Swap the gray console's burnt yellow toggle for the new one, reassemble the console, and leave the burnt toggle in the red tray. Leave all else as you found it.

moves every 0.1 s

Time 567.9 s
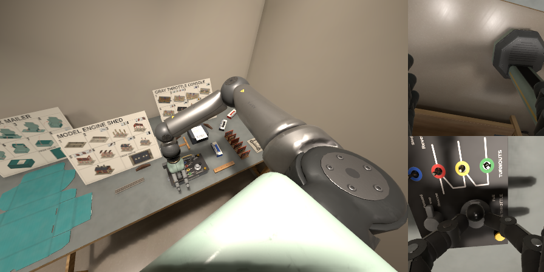C549 R465674329500600500540500408015t500483645i523587641m500515646r477583643e526567350 L363595213501600500582500558126t500576645i523426647m500426647r477426647e412488162 E466549

Rt500503499i500501500m500495498r500499500
R502500500t500499500m500501500r500501500
Rt500499500
Rt500499500m500501500
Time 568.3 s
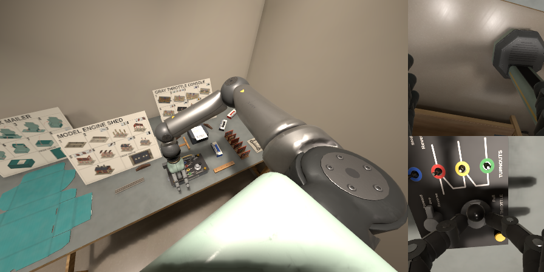C549 R465674330500600500540500408018t500482645i523586642m500518647r477583643e526567350 L363595213501600500582500558126t500576645i523426647m500426647r477426647e412488162 E466549

Rt500499500m500501500r500499500
Rt500496500m500503500r500499500
Rt500492500i500506496m500506500r500506496
Rt500494500i500510493m500505500r500512492
Ri500507495r500513491
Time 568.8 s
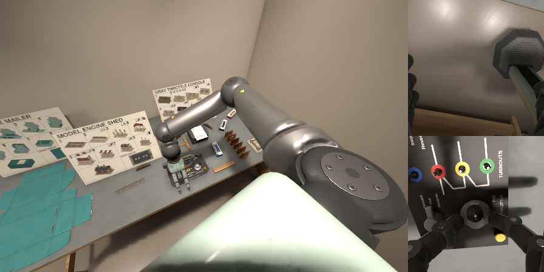C549 R465674330500600500540500408028t500476645i523590639m500522647r477587641e526567350 L363595213501600500582500558126t500576645i523426647m500426647r477426647e412488162 E466549

Ri500510492r500513491
Ri500508493r500510493
Rr500507494
Ri500505496
